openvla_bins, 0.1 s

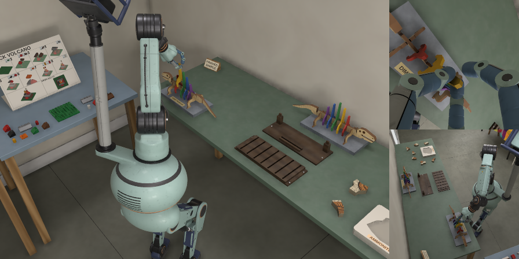R -78 -331 2130, 49 44 75, 83 4 -56, 9, tips 0 -7 146, 17 10 147, -7 9 145. Base. Camera 1282, -5 -77 -64

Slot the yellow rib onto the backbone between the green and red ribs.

128 131 131 128 128 128 0 128 128 128 128 128 128 128 128 128 128 128 128
